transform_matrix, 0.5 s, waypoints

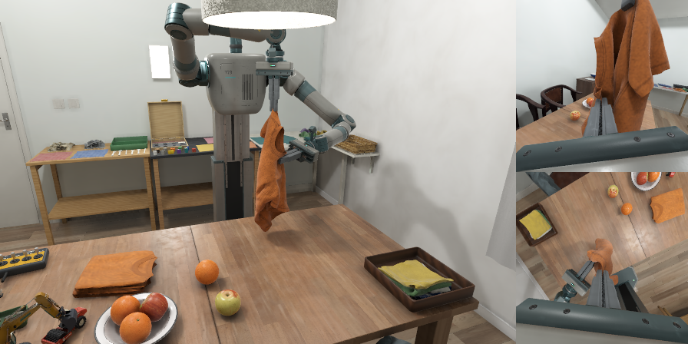R 578 26 564, 0 0 -100, -56 -83 0, 2. L 598 50 363, 45 -89 -8, -85 -45 26, 3. Base. Camera 1723 -375 712, -91 27 -32, 28 96 0
right matrix: 0.831 -0.557 0.001 0.578 -0.557 -0.831 -0.002 0.026 0.002 0.001 -1.000 0.564; gripper: 0.002
left matrix: 0.268 -0.852 0.449 0.598 0.047 -0.454 -0.890 0.050 0.962 0.260 -0.082 0.363; gripper: 0.003
base: 0.000 0.000 0.000

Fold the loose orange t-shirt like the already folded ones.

right matrix: 0.919 -0.395 0.000 0.577 -0.395 -0.919 -0.003 0.016 0.002 0.003 -1.000 0.559; gripper: 0.000
left matrix: 0.232 -0.911 0.341 0.599 -0.098 -0.370 -0.924 0.062 0.968 0.181 -0.175 0.372
